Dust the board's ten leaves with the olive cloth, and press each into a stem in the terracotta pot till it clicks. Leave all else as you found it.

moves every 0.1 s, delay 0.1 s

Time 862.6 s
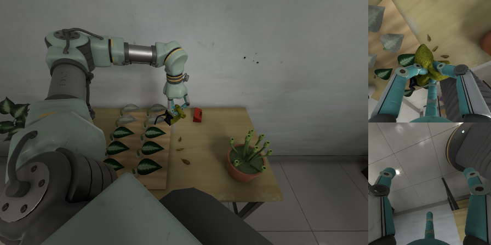C546 R616621207500600500435500576142t500418647i571541647m429541647e608548138 L487611379500600500600500500010t500515644i504492641m485500643e423538353 E540546

hold
hold
hold
hold
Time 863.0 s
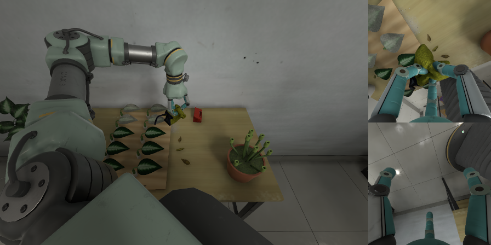C546 R616621207500600500435500576142t500418647i571541647m429541647e608548138 L487611379500600500600500500010t500515644i504492641m485500643e422538353 E540546

hold
hold
B499501499
B495510490
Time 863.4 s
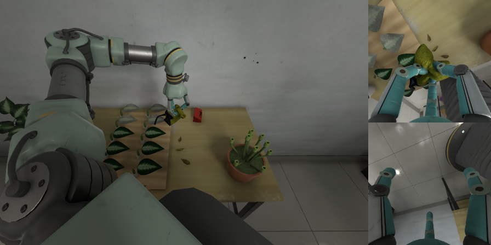C546 R616621207500600500435500576142t500418647i571541647m429541647e608548138 L487611379500600500600500500010t500515644i504492641m485500643e422538353 E540546

B489524475
B483537461
B480544454
B480544456
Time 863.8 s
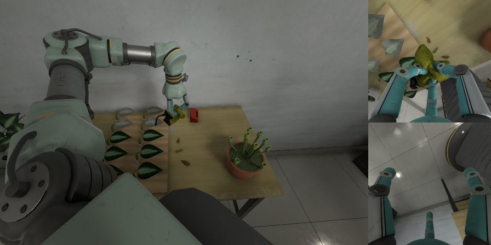C546 R614621207499600500434499576142t500418647i571541647m429541647e610548140 L485610379500600500600500500010t500515644i504492641m485500643e420538352 E540546

B484536464
B490520479
hold
hold
